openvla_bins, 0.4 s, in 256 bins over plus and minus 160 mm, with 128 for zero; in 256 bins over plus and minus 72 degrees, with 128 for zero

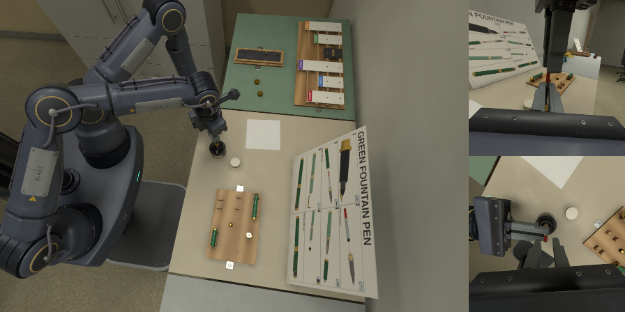R -67 -74 853, 4 41 91, 59 73 -35, 20. L -66 -64 899, 38 84 -39, -92 36 -12, 5. Base. Camera 895, -4 -41 -91

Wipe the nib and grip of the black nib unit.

126 139 98 137 106 66 55 125 106 80 130 128 128 1 128 128 128
